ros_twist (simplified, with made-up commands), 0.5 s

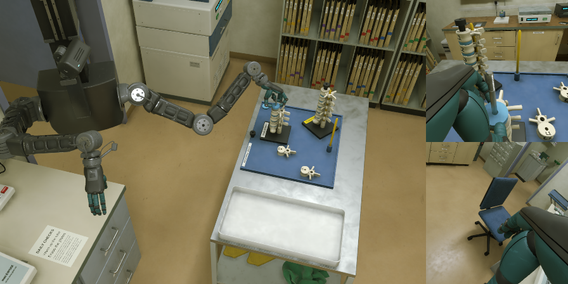R 592 72 326, 3 2 -100, 99 -12 3, 96, tips 15 -12 123, 21 106 124, 4 106 125, -13 107 122. L 121 887 191, 48 -4 -88, -9 -100 -1, 21, tips 17 -22 107, 17 -70 108, 6 -45 65, -10 -42 58. Base. Camera 1598 290 1604, -68 13 -72, 21 98 -2

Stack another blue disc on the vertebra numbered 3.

right_twist: {linear: {x: 0.000, y: 0.000, z: 0.000}, angular: {x: 0.00, y: 0.00, z: 0.00}}
right_gripper: {position: 0.096}
right_thumb: {thumb_x: 0.000, thumb_y: 0.000, thumb_z: 0.000}
right_index: {index_x: 0.000, index_y: 0.000, index_z: 0.000}
right_middle: {middle_x: 0.000, middle_y: 0.000, middle_z: 0.000}
right_ring: {ring_x: 0.000, ring_y: 0.000, ring_z: 0.000}
left_twist: {linear: {x: -0.001, y: 0.000, z: -0.021}, angular: {x: 0.00, y: 0.00, z: 0.00}}
left_gripper: {position: 0.006}
left_thumb: {thumb_x: 0.000, thumb_y: 0.000, thumb_z: 0.000}
left_index: {index_x: 0.000, index_y: 0.000, index_z: 0.000}
left_middle: {middle_x: 0.000, middle_y: 0.000, middle_z: 0.000}
left_ring: {ring_x: 0.000, ring_y: 0.000, ring_z: 0.000}
cmd_vel: {linear: {x: 0.000, y: 0.000}, angular: {z: 0.000}}
